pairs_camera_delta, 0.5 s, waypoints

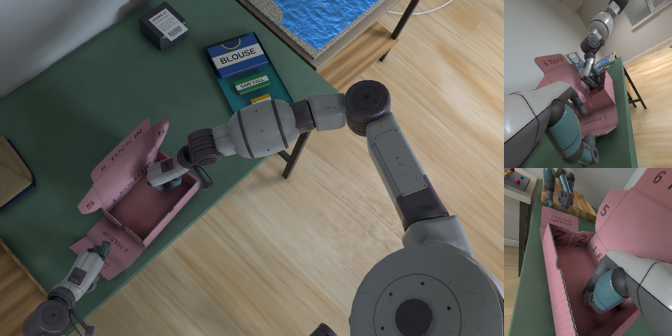R -266 61 1568, -12 39 91, -98 9 -17, 0, tips 19 50 152, 25 62 154, 9 56 79. L -415 264 1420, 2 2 100, -35 94 -2, 27, tips 23 -24 135, 25 -87 135, 8 -54 93. Base. Camera 1509, 11 -39 -91

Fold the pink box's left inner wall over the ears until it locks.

R: position x=+0 y=+8 z=+19 rotation rx=-0.1 ry=+0.6 rz=-0.5 thumb thumb_x=+6 thumb_y=+28 thumb_z=-12 index index_x=+5 index_y=-26 index_z=-14 middle middle_x=+0 middle_y=+0 middle_z=+0 | L: position x=+2 y=-4 z=+10 rotation rx=+0.6 ry=+0.4 rz=-0.3 grip=-9 thumb thumb_x=+2 thumb_y=-9 thumb_z=-2 index index_x=+0 index_y=+0 index_z=+0 middle middle_x=+0 middle_y=+0 middle_z=+0 | base forward=+0 left=+0 turn_left=+0.0
